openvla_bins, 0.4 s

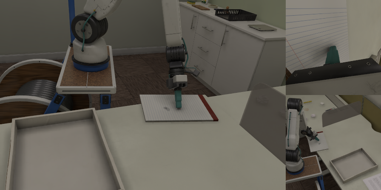R 152 43 1036, 4 100 -8, 20 -9 -98, 0. Camera 574, 8 -86 -51

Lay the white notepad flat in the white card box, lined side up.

127 116 148 130 118 122 1
